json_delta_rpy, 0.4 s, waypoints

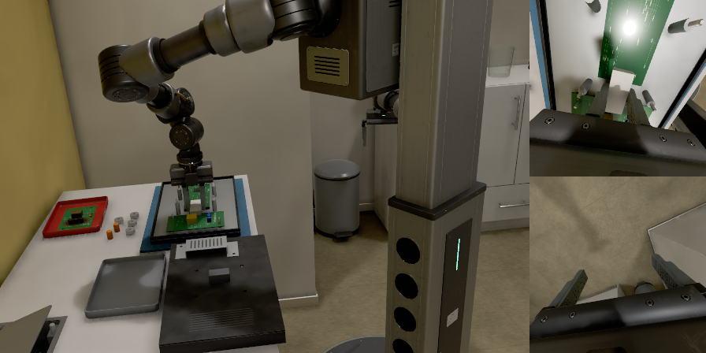R 425 -503 25, 0 0 -100, 74 68 0, 110. L 442 288 44, 0 0 -100, -58 -82 0, 30. Base. Camera -702 972 645, 72 -59 -37, -65 -76 -6

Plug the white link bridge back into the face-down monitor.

{"right": {"position": {"x": 0.0, "y": 0.1, "z": 0.0}}, "left": {"position": {"x": -0.8, "y": -0.4, "z": -11.3}, "rotation": {"roll": -0.1, "pitch": 0.0, "yaw": 0.0}, "grip": 0.00}}
